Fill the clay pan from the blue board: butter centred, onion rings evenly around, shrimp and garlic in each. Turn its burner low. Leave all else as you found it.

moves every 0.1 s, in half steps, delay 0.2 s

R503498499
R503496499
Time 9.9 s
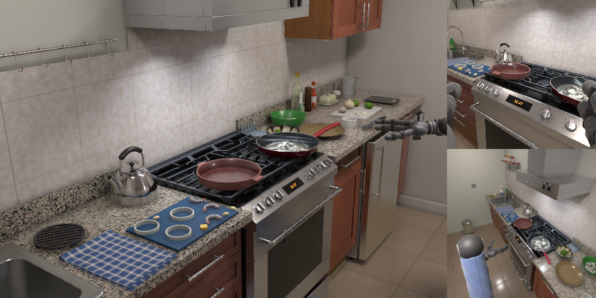C519 R673657759400507506506499600152t500408677i515590678m485590678e771554796

R503490499e496496500
R504482500e496488498
R504476500e494480498
R503472499e494476498
R503466499e494470498
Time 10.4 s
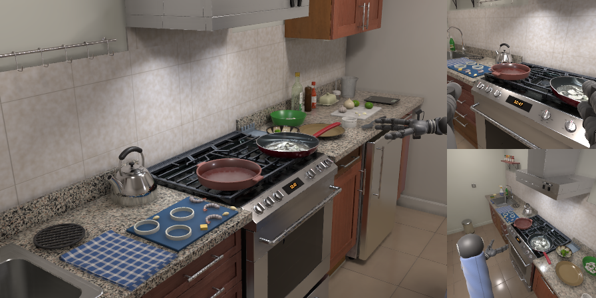C519 R673656759400507506506499600152t500408677i515590678m485590678e772552796

R503458499e494464500
R503452499e495458502
R503448499e497456507
R504444500e498454510
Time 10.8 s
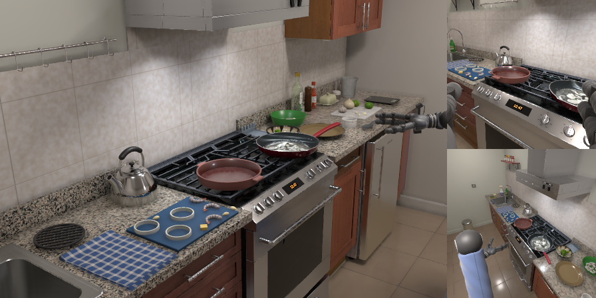C519 R673649759400507506506499600152t500408677i515590678m485590678e772545796

R504448500e496456505
R503450497e496458500
R503454497e494460498
R503456497e494460498
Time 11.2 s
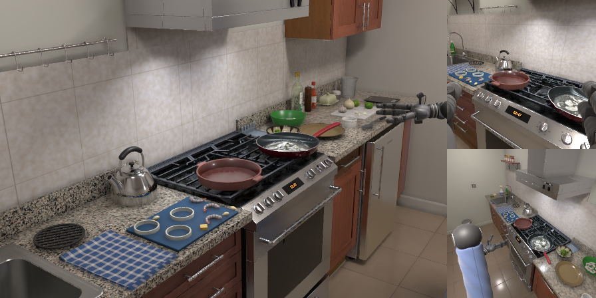C519 R673638759400507506506499600152t500408677i515590678m485590678e772535798

R503456499e494460498
R503454499e494460500
R504454500e496460500
R504454500e494460500
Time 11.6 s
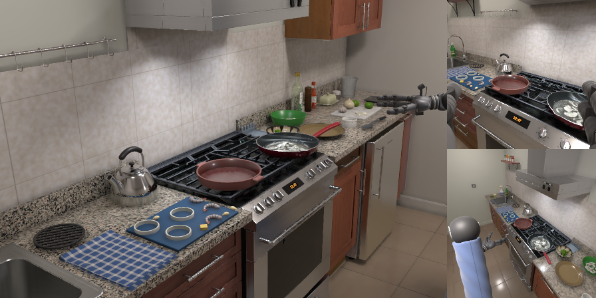C519 R673629759400507506506499600152t500408677i515590678m485590678e772526797

R503454499e494460500
R503456499e494460498
R503456497e495460496
R503454497e494460498
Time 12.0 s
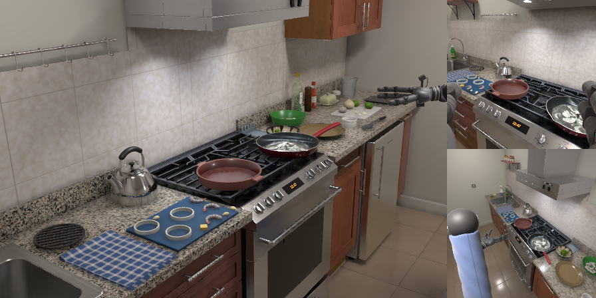C519 R673619759400507506506499600152t500408677i515590678m485590678e772517798

R503454499e494460500
R504452500e495458502
R504454500e494460500
R504456500e494460498
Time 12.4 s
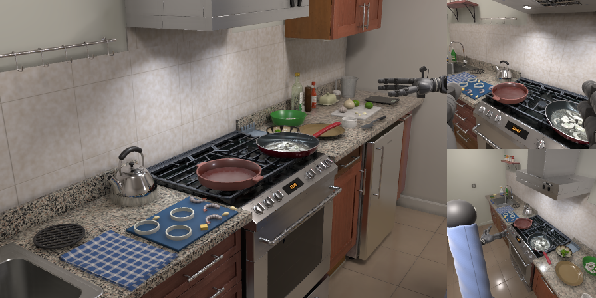C519 R673610759400507506506499600152t500408677i515590678m485590678e772508797

R503454497e494460500
R503454497e494460500
R503456499e494460498
R504454500e496460498
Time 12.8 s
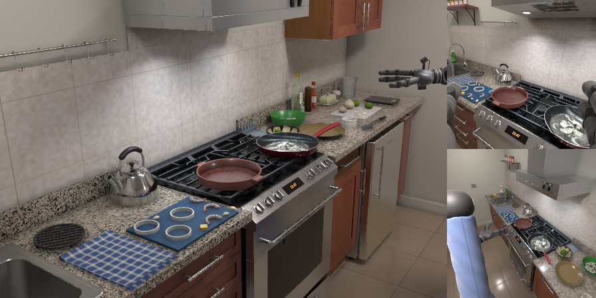C519 R673601759400507506506499600152t500408677i515590678m485590678e772498798

R504454500e494460498
R504454500e494460500
R503454497e494460500
R503454497e495460502
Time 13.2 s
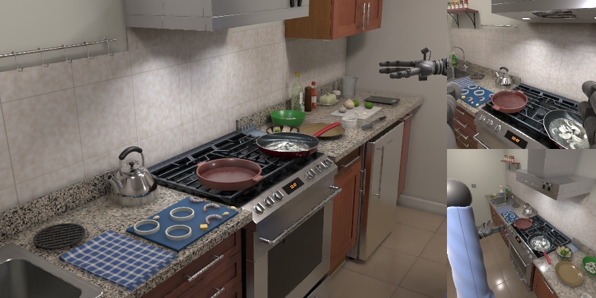C519 R673592759400507506506499600152t500408677i515590678m485590678e772489797

R503456499e494462498
R504454500e494460500
R505456498e492460499
R505454498e494460500
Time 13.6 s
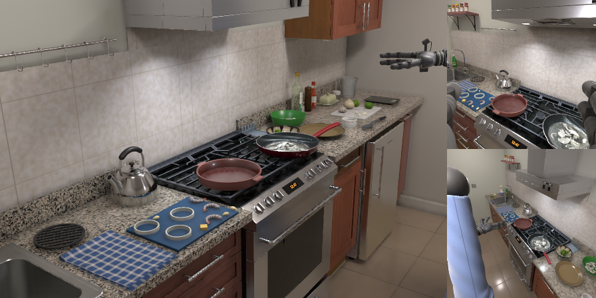C519 R673583759400507506506499600152t500408677i515590678m485590678e772480798

R503454499e494460500
R503454499e494460498
R504454500e494460500
R505454498e494460498
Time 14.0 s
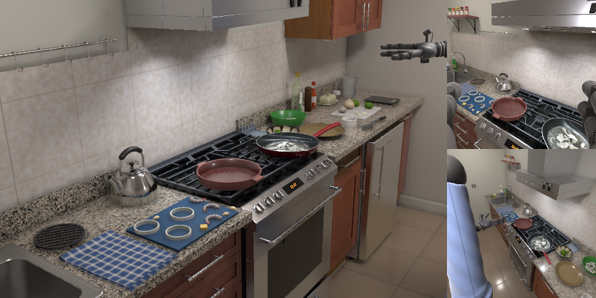C519 R673574759400507506506499600152t500408677i515590678m485590678e772471798

R505454498e494460498
R503458497e493462495
R503462499e490464492
R503468499e489470489
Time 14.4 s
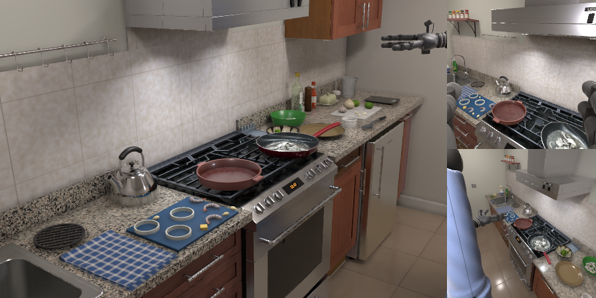C519 R673565759400507506506499600152t500408677i515590678m485590678e772462797

R505476498e492478493
R505482498e494488498
R504488500e495494502
hold
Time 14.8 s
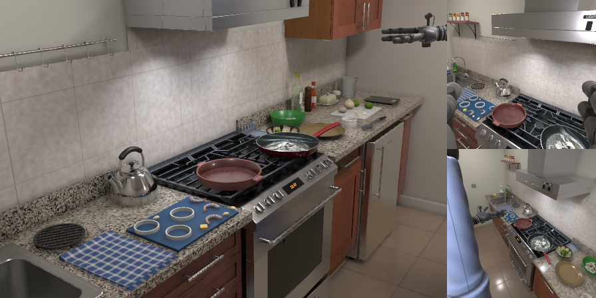C519 R673558759400507506506499600152t500408677i515590678m485590678e771455795

hold
hold
hold
B501501500
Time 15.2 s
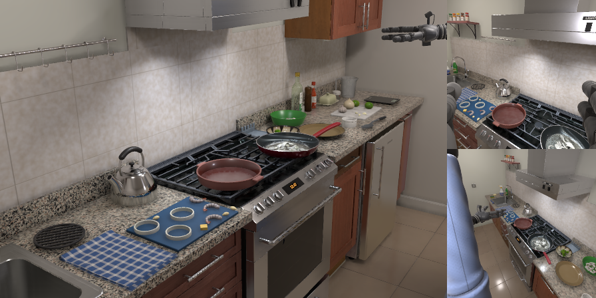C519 R673557759400507506506499600152t500408677i515590678m485590678e771454796

B504504499
B507507498
B510510498
B513513498
B515516497
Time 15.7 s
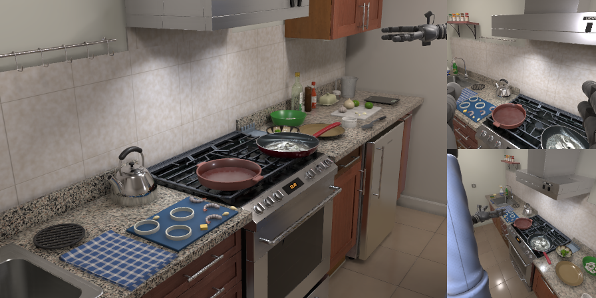C519 R672557758400507506506499600152t500408677i515590678m485590678e771454794

B518519496
B521521496
B524523496
B527527495
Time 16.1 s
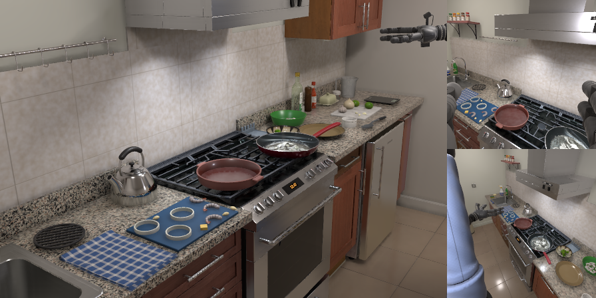C519 R668557751400507507507499600152t500408677i515590678m485590678e767454786

B529530494
B532532494
B534534494
B536536493
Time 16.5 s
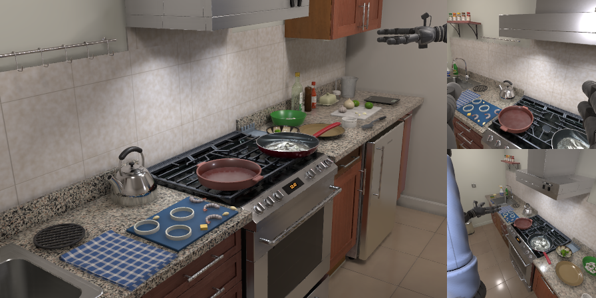C519 R662557739401507509508499600152t500408677i515590678m485590678e761454773

B538539492
B540540492
B542542492
B544544492
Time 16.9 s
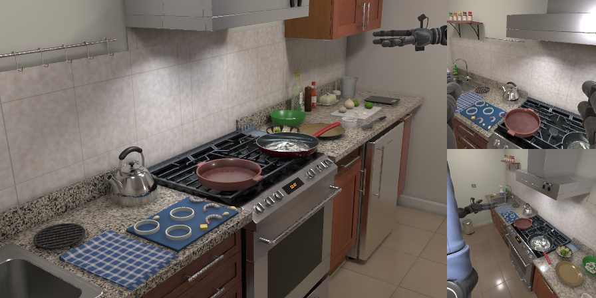C519 R652557723401507511510499599152t500408677i515590678m485590678e752454755

B545546491
B547547491
B549549491
B550550491
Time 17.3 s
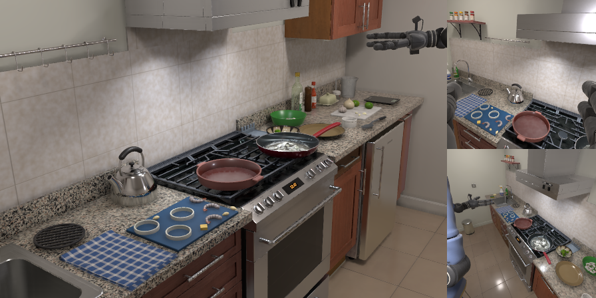C519 R640557704401507513513499599152t500408677i515590678m485590678e741454733

B551551490
B553552490
B554553489
B554554489
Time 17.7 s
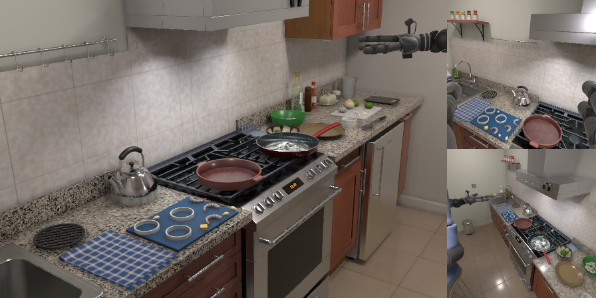C519 R626557683401507516516499599152t500408677i515590678m485590678e728454709

B554554490
B555555490
B555555489
B556556489
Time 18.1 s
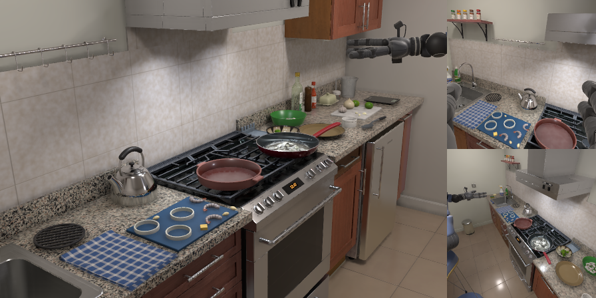C519 R610557660402507519519499598152t500408677i515590678m485590678e713454684

B555555490
B555555490
B554554489
B554554489
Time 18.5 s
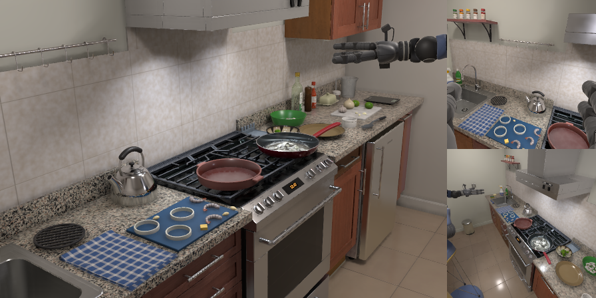C519 R593557637403507522522499598152t500408677i515590678m485590678e696454658

B554553490
B552551490
B552552490
B550550490
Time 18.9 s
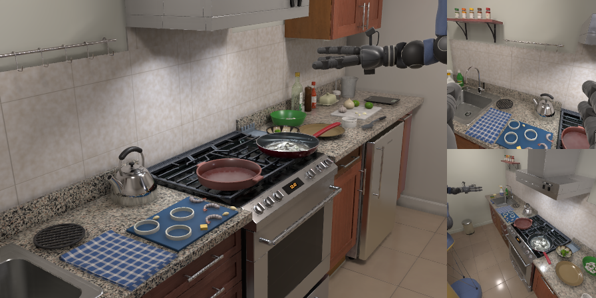C519 R576557616403507525525499597152t500408677i515590678m485590678e680454633

B548548491
R505496498 B547547491
B545545491
B544544492
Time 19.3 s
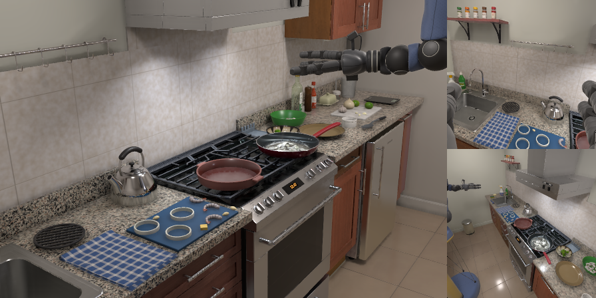C519 R559557596404507528528499596152t500408677i515590678m485590678e663454610

B542543492
B540541492
B538538492
B536536493
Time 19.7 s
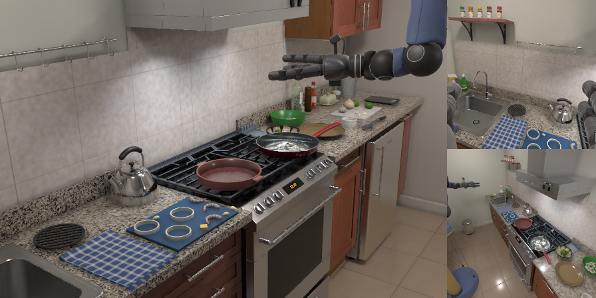C519 R544557579405507530530499595152t500408677i515590678m485590678e648453591

B534534494
B532531494
B529529494
B526526495
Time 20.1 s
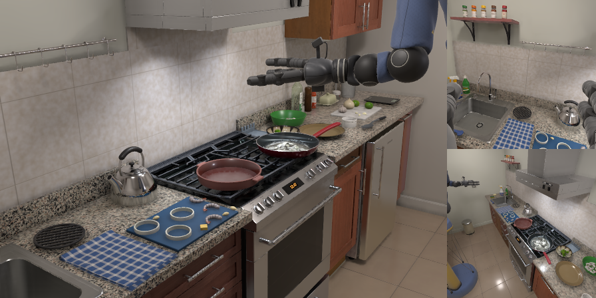C519 R531557566406507532532499595152t500408677i515590678m485590678e636453575

B523524496
B521521496
B518518496
B515515497
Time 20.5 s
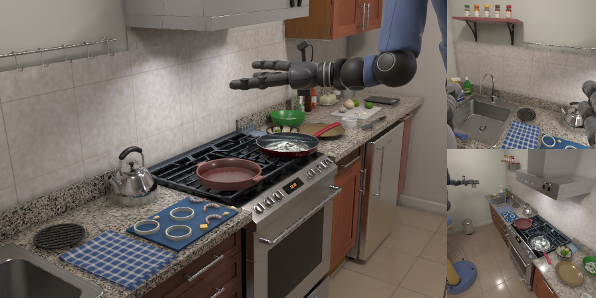C519 R521557556406507534534499594152t500408677i515590678m485590678e626453564

B512513498
B509510498
B507506499
B504503499
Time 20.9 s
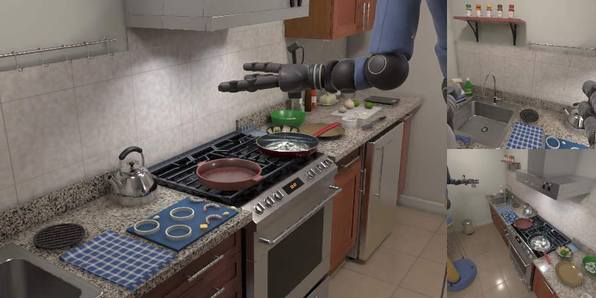C519 R515557550406507534534499594152t500408677i515590678m485590678e620453557

hold
hold
hold
hold
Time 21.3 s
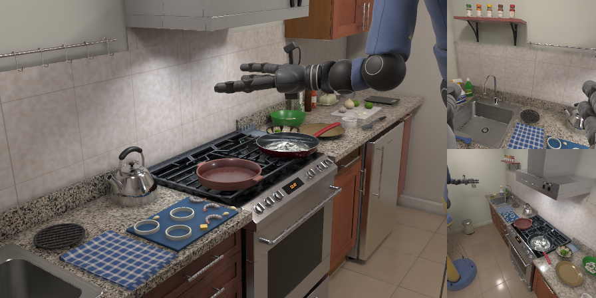C519 R513557549407507535535499594152t500408677i515590678m485590678e619453555

hold
R502498496464502514500e526496467
R503498497429506527500e529496466
R507496494413508534500
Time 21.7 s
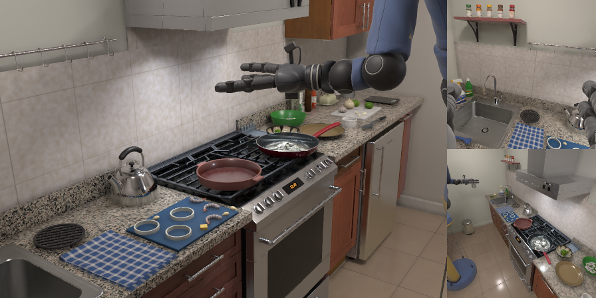C519 R514557549406507535535499594152t500408677i515590678m485590678e619454555

R505496498409506532500e488502513
R502498501407506533500
R502498501408508534500
R503498497408508534500e489506506
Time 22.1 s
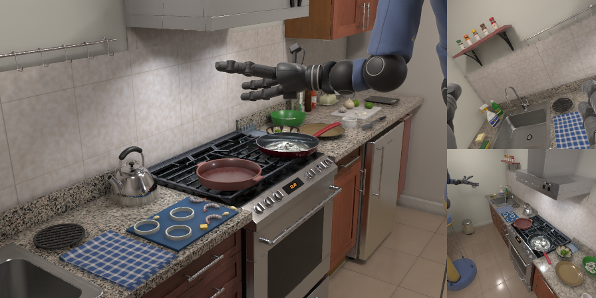C519 R514557549406507535532558575152t500408677i515590678m485590678e622453551

R504498495410506535500
R505496493408506534500e489504506
R504498495408508534500e488502508
R501498498412506531500
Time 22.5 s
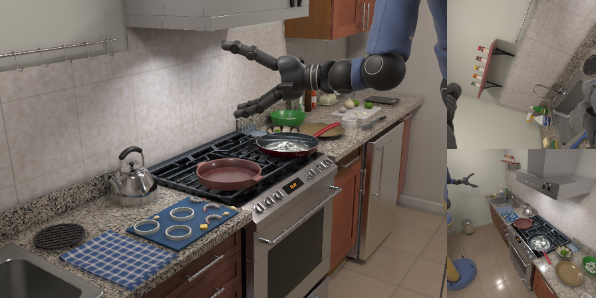C519 R514557549406507535514597518152t500408677i515590678m485590678e621453553

R486502497432496518500
R467502495457482504500
R457506495468476498500
R453506498472474495500
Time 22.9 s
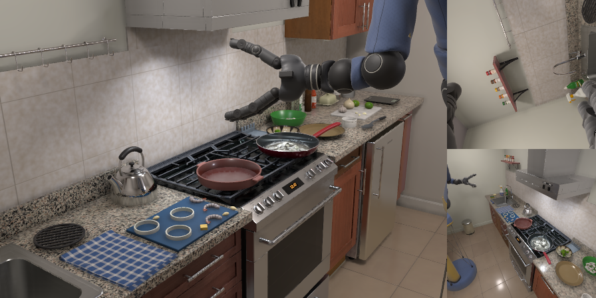C519 R512557548406508532494591459152t500408677i515590678m485590678e618453559

R454508496472476495500e460516663
R455510495471476497500e459528665
R453512494469478496500e456542666
R451514498467482497500e453556673
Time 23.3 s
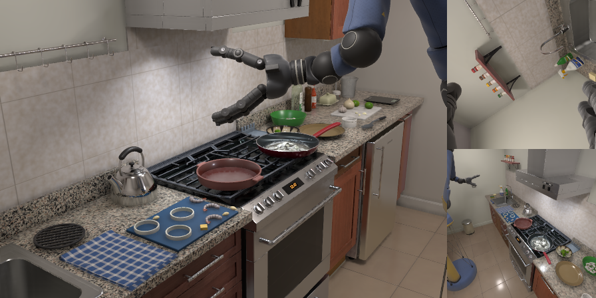C519 R502560548402516514504579439152t500408677i515590678m485590678e611454588

R452518502464484498500e455570665
R452522506464486498500
R455522510463492500500
R461524512463496500500
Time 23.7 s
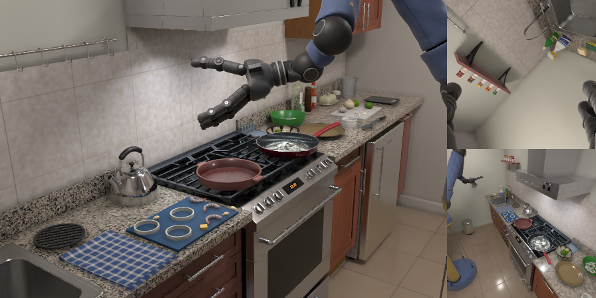C519 R491564547402519498514562422152t500408677i515590678m485590678e602463618

R476518505476496501500e474556576
R494504500
R504496495499498502500
hold
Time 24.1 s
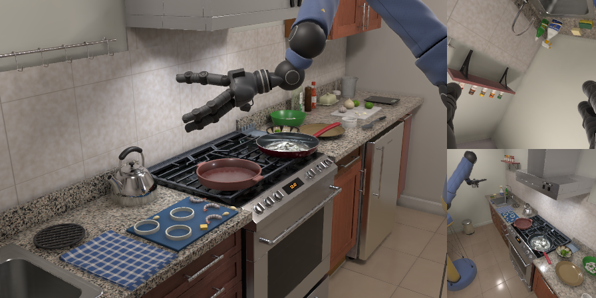C519 R482570550402518490516541410152t500408677i515590678m485590678e595476637

hold
hold
hold
R503498497
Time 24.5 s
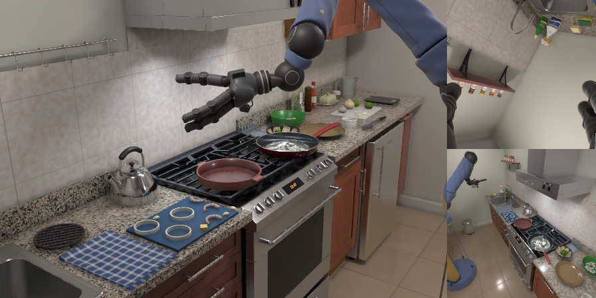C519 R482569550402517490517541410152t500408677i515590678m485590678e595476638

R505496493
hold
hold
hold
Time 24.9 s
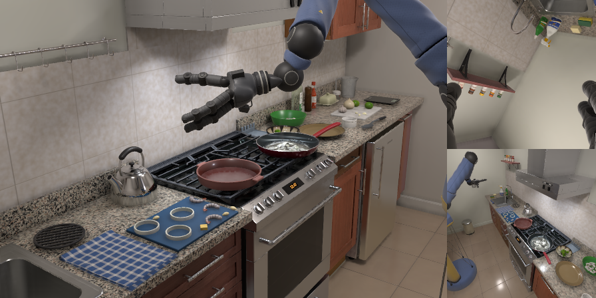C519 R482570550402517489517541410152t500408677i515590678m485590678e595477638

hold
R491510507485502500500e471560560
R477524514470504501500e448614606
R471534525462506502500e443642615
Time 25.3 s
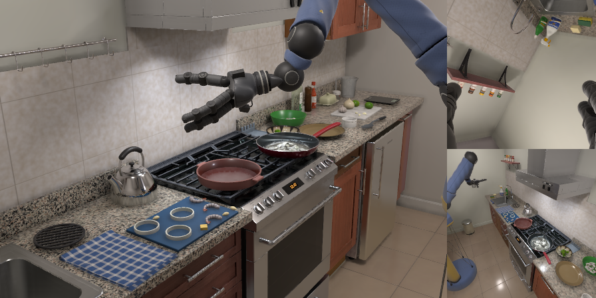C519 R482569550402517489517541410152t500408677i515590678m485590678e595476638

R473536528462508504500e455622590
R482534523463510507500
R489530517463510507500
R494532519464510505500
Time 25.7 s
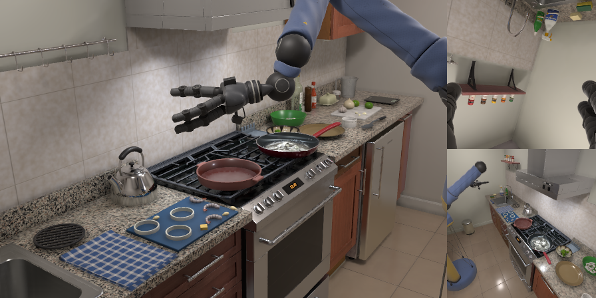C519 R476576555402515490512518402152t500408677i515590678m485590678e585499656

R494532526464512505500e485560533
R494534530465514505500e482558523
R496536531465514505500e483564526
R499536530465514505500e486570529
